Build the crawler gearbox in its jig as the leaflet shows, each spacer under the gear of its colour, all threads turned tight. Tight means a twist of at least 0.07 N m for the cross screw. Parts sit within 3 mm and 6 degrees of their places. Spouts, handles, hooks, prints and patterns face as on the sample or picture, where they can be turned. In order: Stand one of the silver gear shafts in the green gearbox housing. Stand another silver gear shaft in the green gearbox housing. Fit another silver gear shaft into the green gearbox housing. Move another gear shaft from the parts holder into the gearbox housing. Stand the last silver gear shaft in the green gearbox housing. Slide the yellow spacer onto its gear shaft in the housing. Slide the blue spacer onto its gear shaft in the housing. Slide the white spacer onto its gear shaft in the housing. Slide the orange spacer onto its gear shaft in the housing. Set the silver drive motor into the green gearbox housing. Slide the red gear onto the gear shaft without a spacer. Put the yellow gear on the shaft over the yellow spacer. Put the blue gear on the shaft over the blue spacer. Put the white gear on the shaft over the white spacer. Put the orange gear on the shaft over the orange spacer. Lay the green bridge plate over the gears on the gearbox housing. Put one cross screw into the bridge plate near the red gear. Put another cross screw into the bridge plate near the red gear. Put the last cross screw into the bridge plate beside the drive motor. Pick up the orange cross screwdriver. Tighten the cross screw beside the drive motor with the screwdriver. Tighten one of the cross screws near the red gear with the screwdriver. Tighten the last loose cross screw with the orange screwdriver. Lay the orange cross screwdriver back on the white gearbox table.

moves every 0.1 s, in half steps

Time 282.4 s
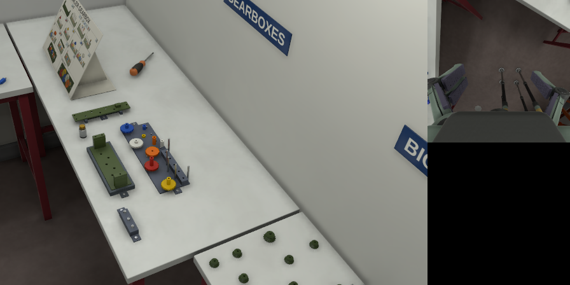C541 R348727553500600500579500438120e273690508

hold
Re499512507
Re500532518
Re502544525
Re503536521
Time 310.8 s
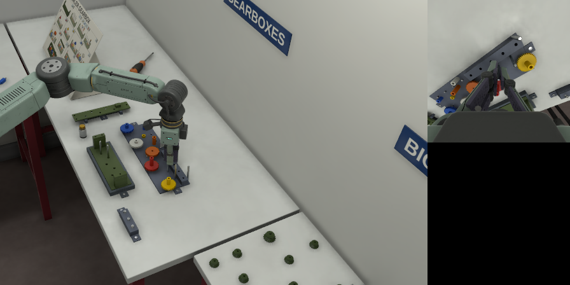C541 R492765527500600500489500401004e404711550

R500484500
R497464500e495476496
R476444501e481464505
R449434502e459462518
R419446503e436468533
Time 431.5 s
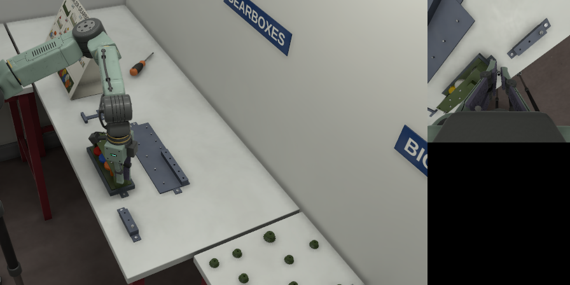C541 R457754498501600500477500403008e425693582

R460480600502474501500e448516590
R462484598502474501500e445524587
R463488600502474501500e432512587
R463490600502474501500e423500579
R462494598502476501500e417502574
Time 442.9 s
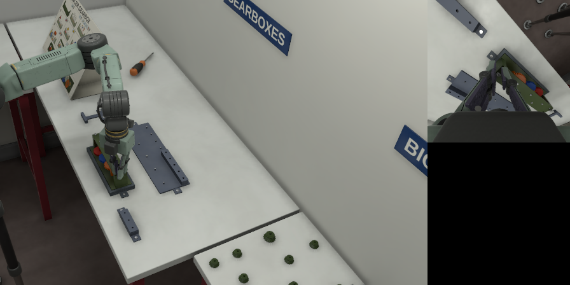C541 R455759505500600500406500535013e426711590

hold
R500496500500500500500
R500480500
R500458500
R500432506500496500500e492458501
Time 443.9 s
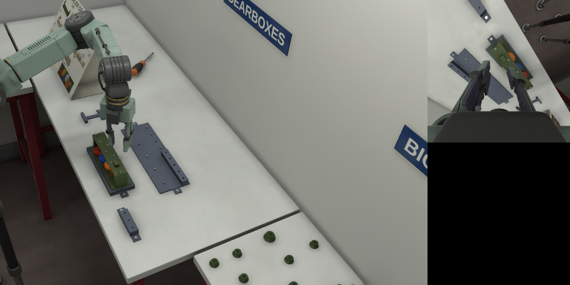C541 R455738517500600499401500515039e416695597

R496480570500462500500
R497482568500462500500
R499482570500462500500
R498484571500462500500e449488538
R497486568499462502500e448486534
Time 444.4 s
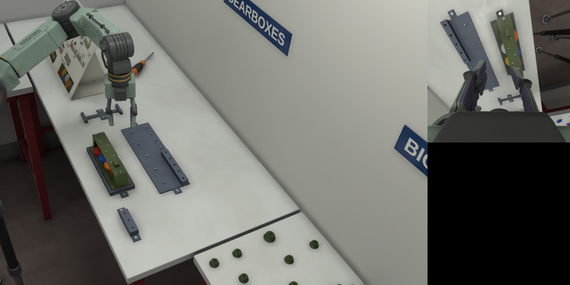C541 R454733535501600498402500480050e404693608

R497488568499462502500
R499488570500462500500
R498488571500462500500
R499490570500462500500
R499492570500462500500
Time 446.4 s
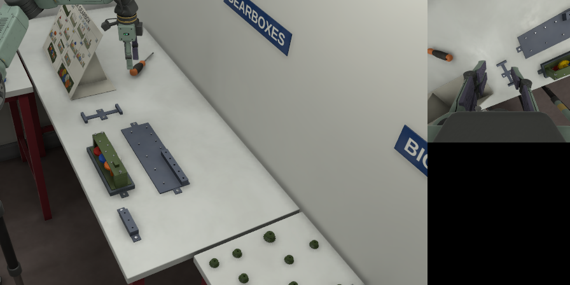C541 R452728610505600500504500400050e363690625

R499506570501462498500e484496500
R498506571501462498500e487496500
R497506568501464498500e492500501
R498508571501462498500e494498500
R498510571501462498500
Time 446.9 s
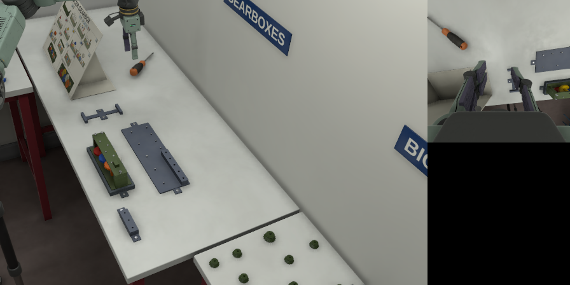C541 R451730629506600502538500408050e360690625

R499510570501462498500
R499510570501462498500
R499512570501462498500
R496516570501462498500
R497516568501462498500e510502501
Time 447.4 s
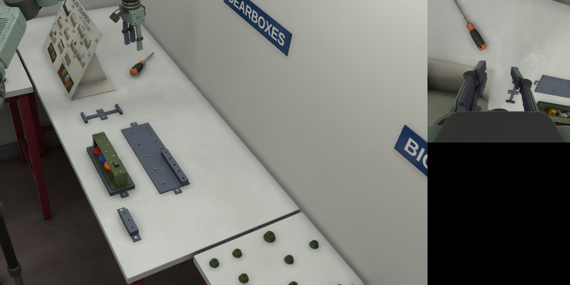C541 R451733647506600505568500427050e361692626

R499518567503462500500
R500518568503462500500
R498524571501462498500
R496530570501462498500
R497538566503464500500
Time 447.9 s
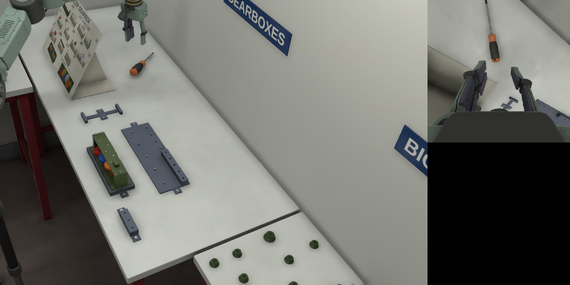C541 R450739666504600507589500455050e366695626

R500560547503476500500e512524505
R502576523501488498500e498530509
R499566507e494526510
R499546502
R500522497
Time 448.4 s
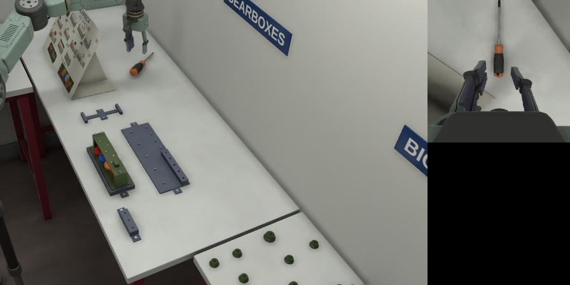C541 R450754673503600508594500466050e367702628

hold
hold
hold
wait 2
Re505478494
Re506454487
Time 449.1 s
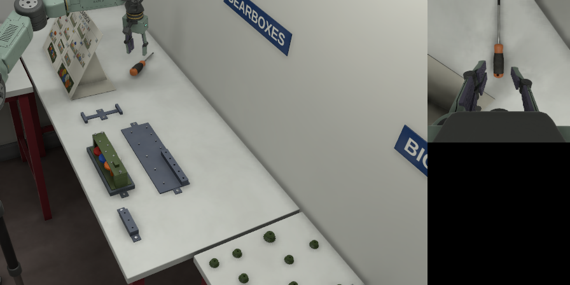C541 R450756672504600508594499466050e367702628

Re510434479
Re514440478
R500500500e514454480
R500502500499500502500e522444471
R500496500e524446471
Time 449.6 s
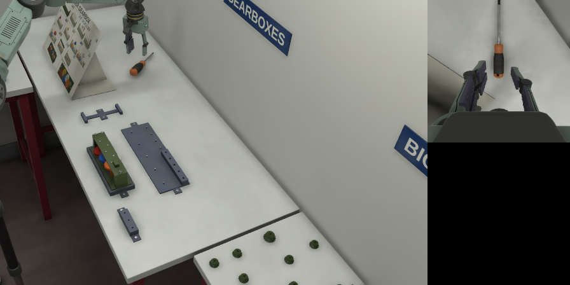C541 R450755672503600508594500466050e370687622

Re522458474
Re522462474
hold
hold
hold
hold
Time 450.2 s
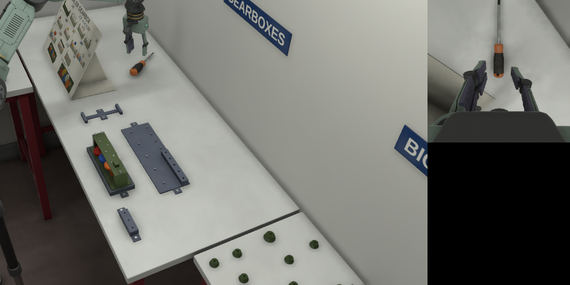C541 R450755672503600508594500466050e374680617

R497502495
R495504488
R495504488
R495504491501502498500e482502506
R497512495e484510510
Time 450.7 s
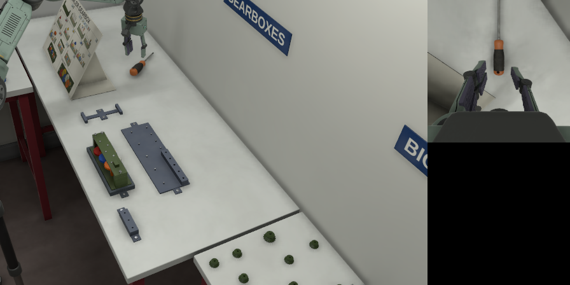C541 R449756670503600509594500465050e371679618

R498522499e490518512
R500536500e493526518
R500546500e490536521
R500548500e492540522
R500550500e490542521
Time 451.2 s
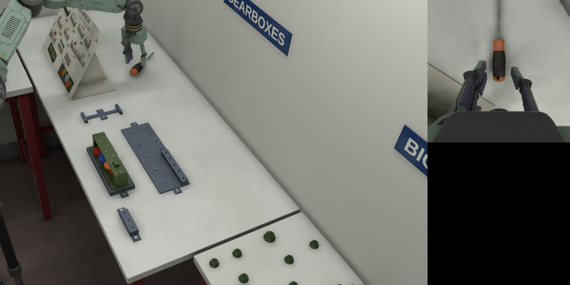C541 R449767670503600509594500465050e369687622

R500546500e492540519
R501542498e493540518
R500530500e494532513
R499520502e495522509
Re496512505
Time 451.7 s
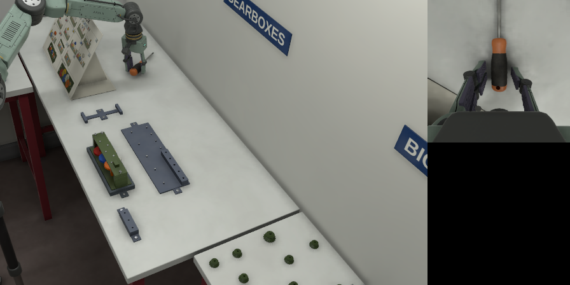C541 R449776670503600508594500465050e367696626

R500502500
hold
R501500498500500500460
R500500500500500500460
R500500500500500500460
R500500500500500500460
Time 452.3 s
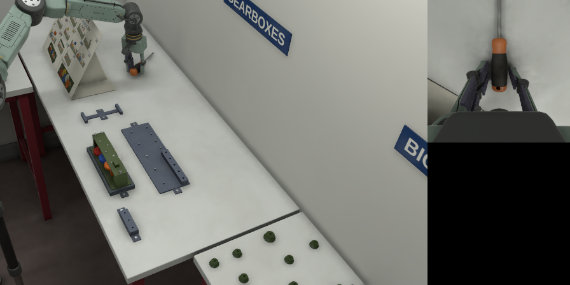C541 R449776670503600509594500465038e367696626

R500500500500500500462
hold
hold
hold
hold
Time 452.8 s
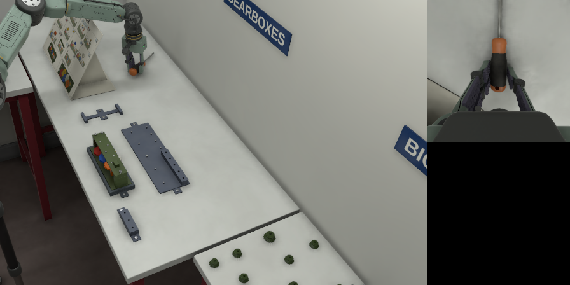C541 R449776670503600509594500465032e367696626

R500494500
R500488500
R500476500
R500472500
R500480500
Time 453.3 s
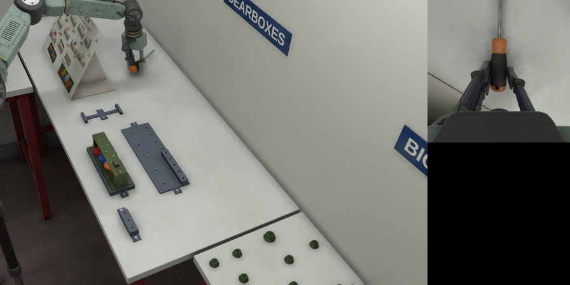C541 R449771670503600508594500465032e366695626

hold
hold
hold
R506482484500506500500
R511464465500514500500e489496501
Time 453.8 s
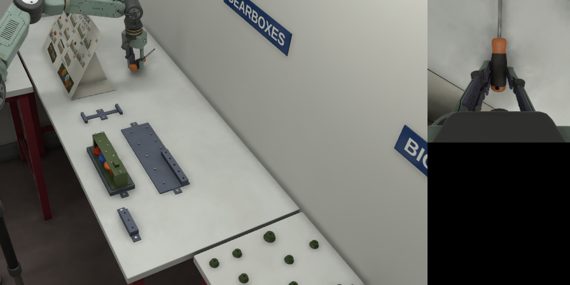C541 R450768667504600508593500462032e366694625

R519450440500526500500e483504504
R525448424500536500500e485508506
R527452418500540500500e495504503
R528460414499540502500
R528470414499538502500
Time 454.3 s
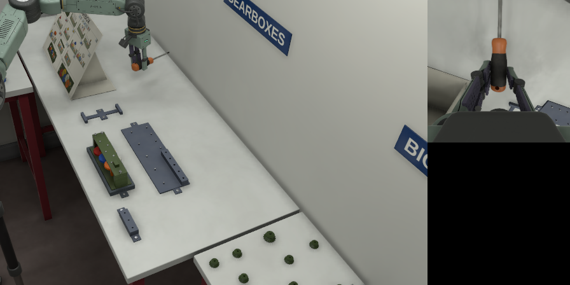C541 R456756647506600507575500434032e363694626

R529472412500540500500e512510502
R528474414498540499500
R528478414498540499500
R528478414500540500500
R529478415500540500500
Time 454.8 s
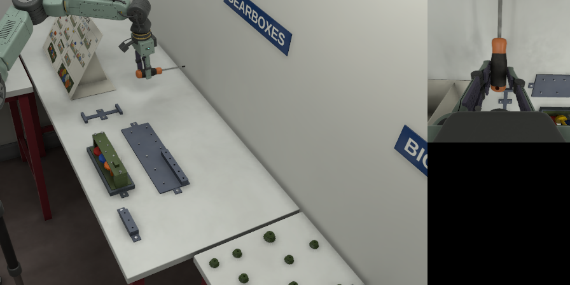C541 R464750624508600505547500411032e368695626

R528480417499540502500e532494490
R527482418499540502500e533492489
R526482420500540500500e533494489
R526480420498540499500e534494487
R526482420498540499500e538494485
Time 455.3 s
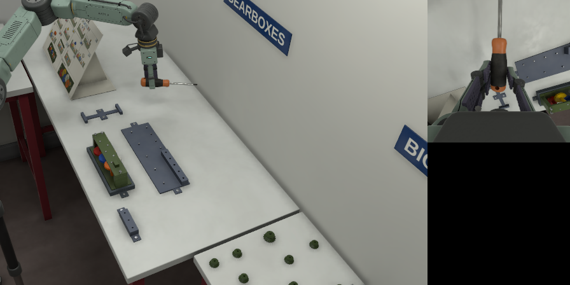C541 R471745602509600501511500401032e377693622

R526482422500538500500e540496484
R526482423500540500500e544498482
R525482424500540500500e542498481
R524484428500538500500e544498479
R524484428500540500500e545500478
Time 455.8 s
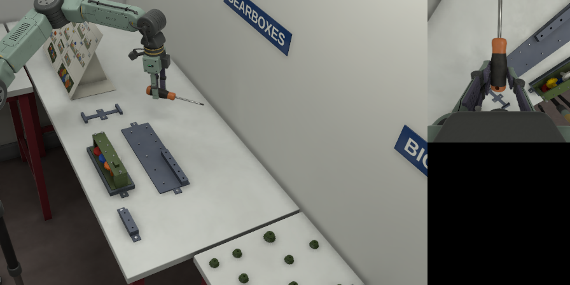C541 R478740582508600498475500403032e388692617

R522484430499540502500e547500475
R522486430500540506500e551498467
R520486436504538508500e553494461
R520488439506536508500
R517488439506536508500
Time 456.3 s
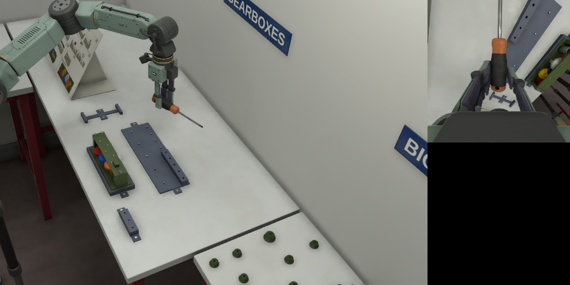C541 R483736564501600499442500419032e403691608

R516488443508536509500
R518488447511536512500
R518490447514536512500
R516490450515534510500e547486438
R513490453517534511500e541484435
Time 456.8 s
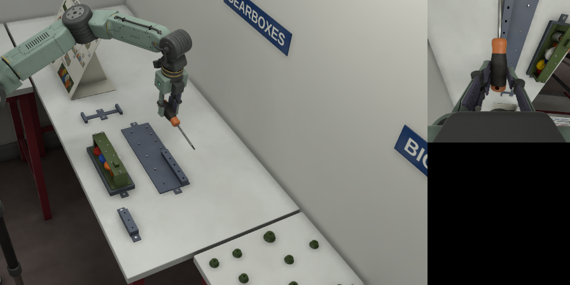C541 R488734550492599512419500442032e417689593

R513492456518534510500e535478433
R516492456519534508500e532480430
R514492462519532508500e530488436
R512492463520532507500e529492438
R512494463523532506500e525494440
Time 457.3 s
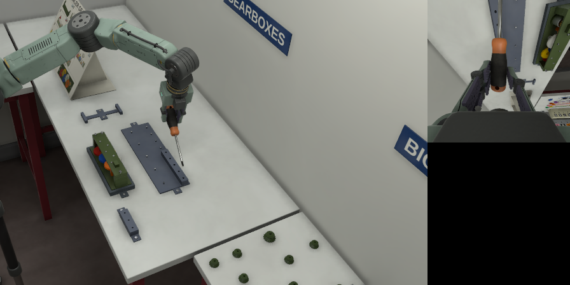C541 R491732539490594532405501469032e425685575

R511494465525532505500e520494441
R511494468525530505500e517494446
R512496471524530502500e513494451
R512496471524530502500e509492455
R510496472526530501500
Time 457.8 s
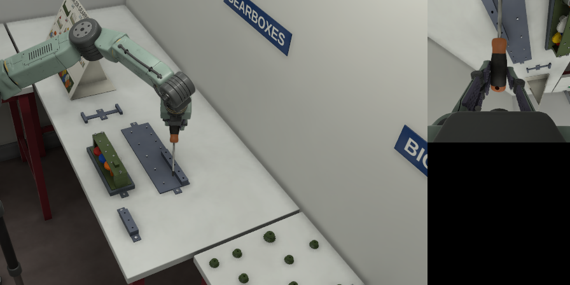C541 R494730531499584555400501497032e429684561

R511496475525532498500
R511498475525532498500
R509498476524530496500
R509498476525530495500
R508498481525530492500
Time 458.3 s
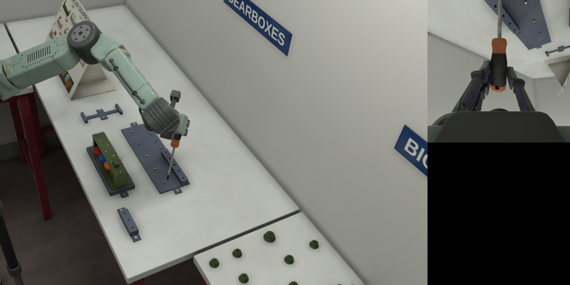C541 R497730525520568570403501526032e430682554

R508498481523530491500
R508498481523530491500
R509500484523530491500
R507500485523530488500
R506500487522530487500
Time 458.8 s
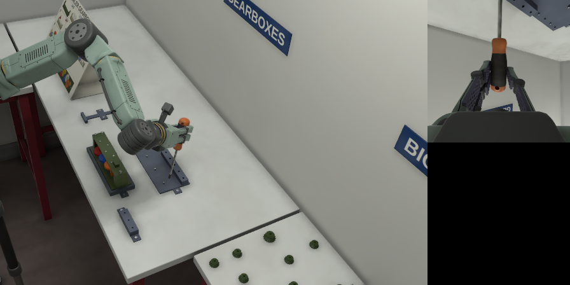C541 R499730520546549574415502552031e429679552

R506502487520530485500
R507502488518532484500e500508521
R506502490518532484500e503516531
R506504492516532484500e504520535
R504504493514532483500e502518535
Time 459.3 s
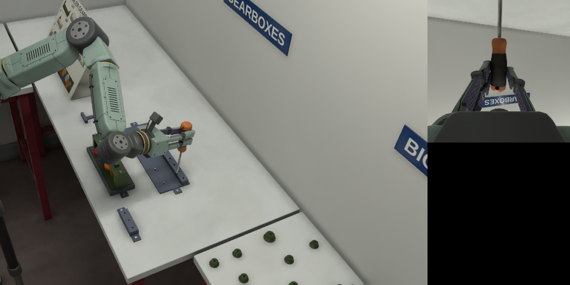C541 R501730517572528563434502575031e429681558

R502506494515530482500e503524539
R504506495513528482500e503528539
R503504497509524486500e502526538
R501502498505514491500
hold
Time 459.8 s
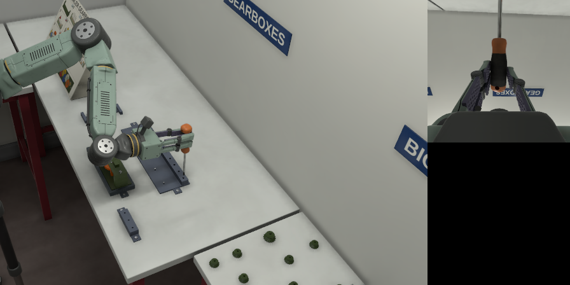C541 R501731516586514549450502587031e429687567

hold
hold
hold
R498504499
R498508499
R498512499
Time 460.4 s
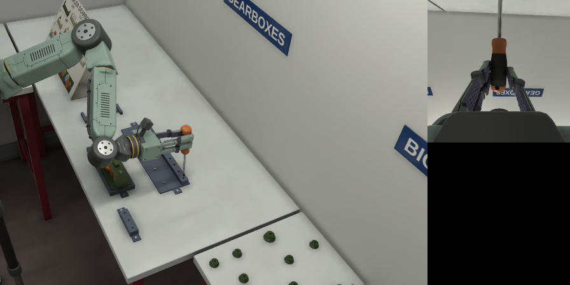C541 R501733516586514549450502587031e430687566

R497512500
R497512500
R500510500
R502510501
R500508500500502500500
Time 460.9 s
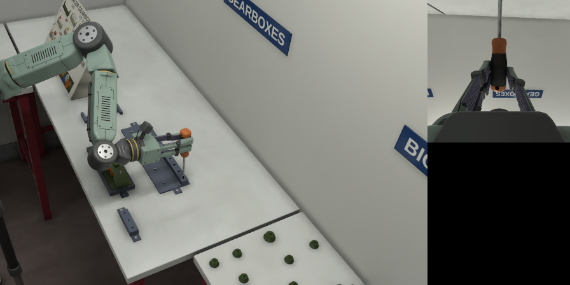C541 R501736516586514549450502587031e430689566

R500508500
R500510500
R500510500
R500510500
R500510500
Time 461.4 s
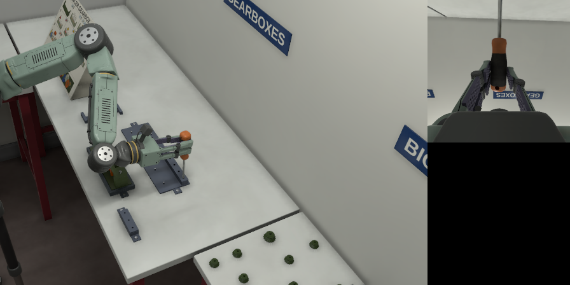C541 R501738516586514548451502587031e431690566

R500508500
hold
hold
R500502500500500500524
hold
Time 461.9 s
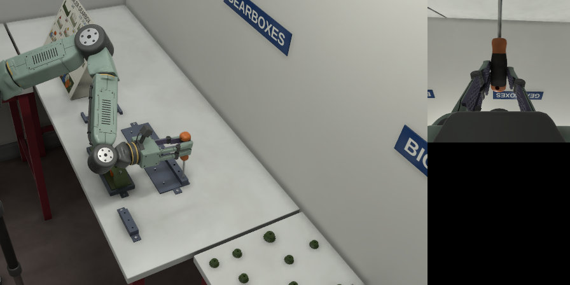C541 R501739516586513548451502587035e431691566

hold
hold
hold
hold
R500498500498500506500
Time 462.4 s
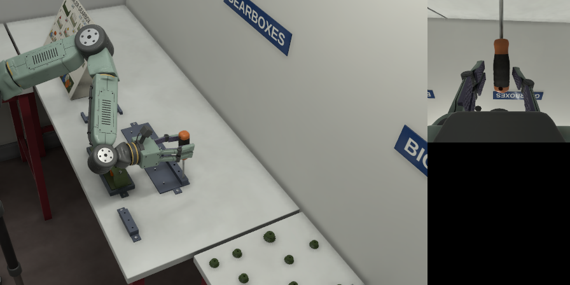C541 R501739516586514548451502587056e431691566

R500498500493500515500
R500498500488500521500
R500496500484500528500
R500496500483500533500
R500496500482500534500
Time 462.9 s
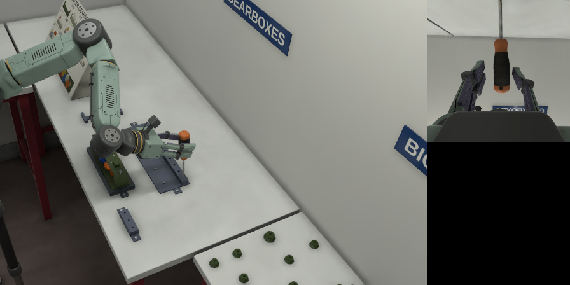C541 R501738516580540545450501587056e429690572

R500498500481500531500
R500498500481500531500e490498521
R502498501481500531500
R503496500482500534500
R502500501483502533500
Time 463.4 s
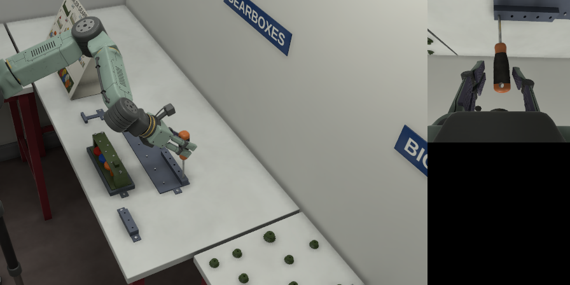C541 R501737516563569536450501587056e427691577

R503500500480502533500
R502498501480500533500
R502498501481500531500
R503498500483502533500
R504500501483500533500e508512491
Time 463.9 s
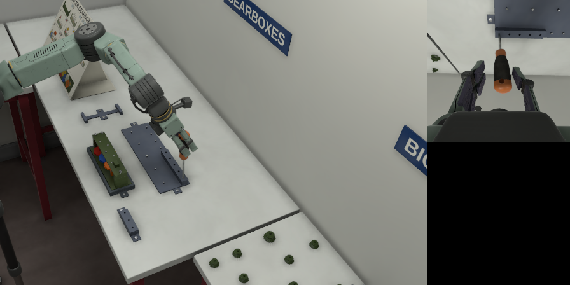C541 R502737516539589522451501587056e428695578

R503502503483500533500
R503500503481500531500
R503500503481500531500
R504502501483500533500
R503502500484500531500
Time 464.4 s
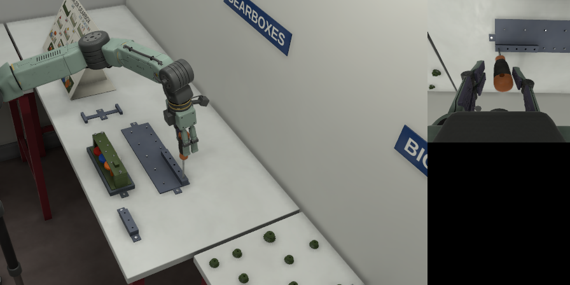C541 R503737517511599506450500587056e432700573

R502502501487500525500
R502502501490500518500
hold
hold
hold
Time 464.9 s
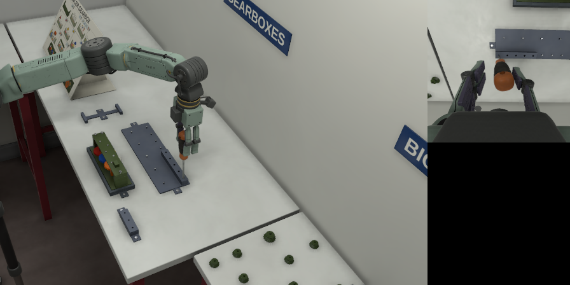C541 R503738517499600500451500587056e434702569

hold
R499500504497500497486
R495500506497500495500e489496525
R492498509497500495500
R495498506495500496500
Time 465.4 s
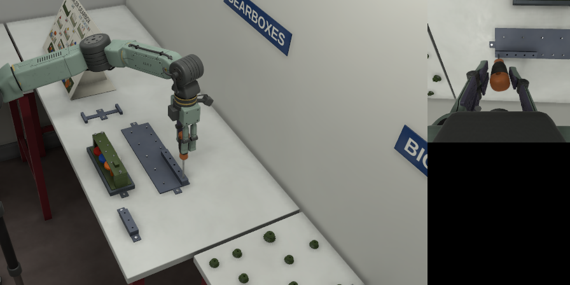C541 R502737518503600498451503587042e432701573

R497500503
hold
hold
R500500500500500500460
R500500500500500500460
R500500500500500500460
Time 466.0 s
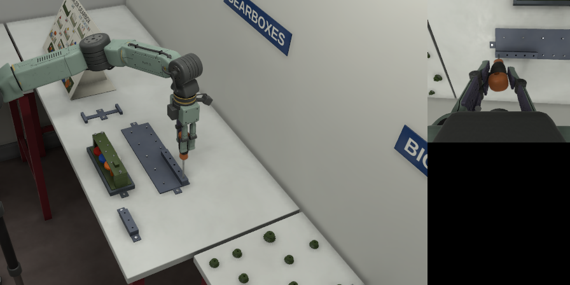C541 R502738518503600497451504587033e432702574

hold
hold
hold
hold
hold
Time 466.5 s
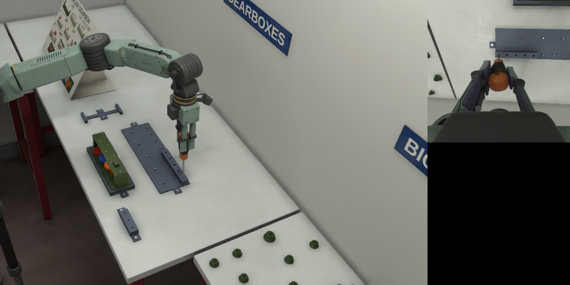C541 R502738518503600497451504587031e432702574

hold
hold
R499492502
R499482502
R499468502
R497462500
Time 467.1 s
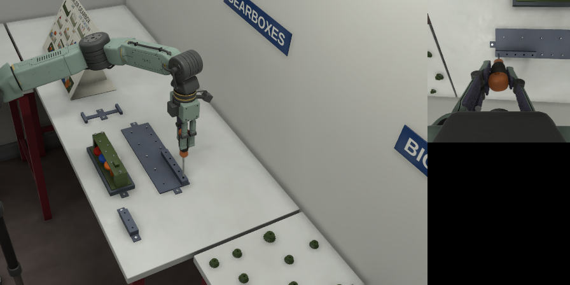C541 R501734519503600496451505587031e432700574

R496458499
R490460497501496498500
R465460492502484501500e488474508
R436460486502470501500e481470523
R422464481502464501500e478474529
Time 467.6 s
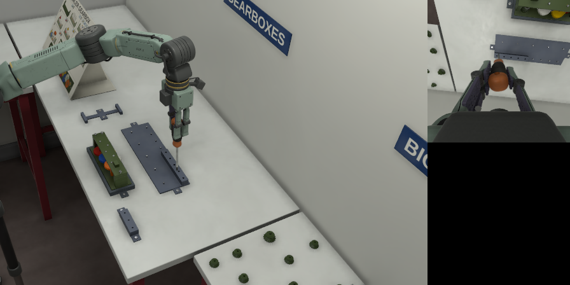C541 R494723517504600498441504580031e429694575

R417472480500462503500e480478527
R416478479500462506500e481480523
R419480479500462506500e482480519
R419482479502460504500e480478517
R419488479500462503500e480478517
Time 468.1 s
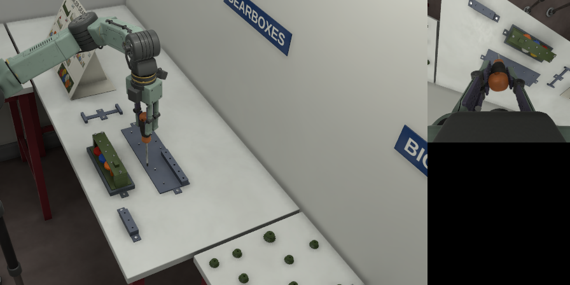C541 R472717511502600500416502555031e424688581

R420494480499464504500e482480516
R426498480499466504500e483482514
R448506488500476503500
R470512493500486503500
R487510497
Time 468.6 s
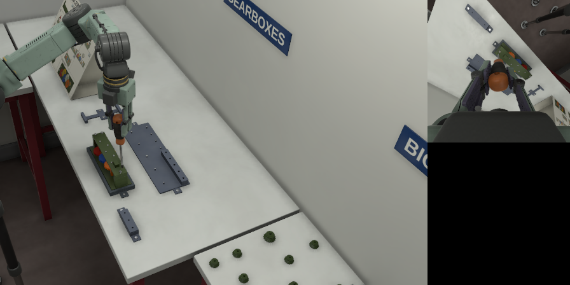C541 R456718507501600500405500533031e420684585

R497504497499498502500
hold
hold
R500500500500456500500
R500500500500412500500e477464502
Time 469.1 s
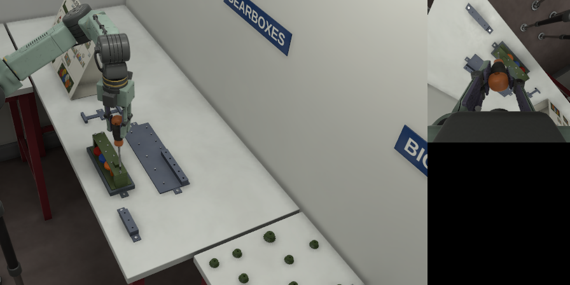C541 R456718507500600500402500520031e419684585

R500500500500396500500e486478501
R502500501500392500500e494494500
R502502501500390500500e500502500
R500500500500392500500e503504500
R498500499500394500500e500500500
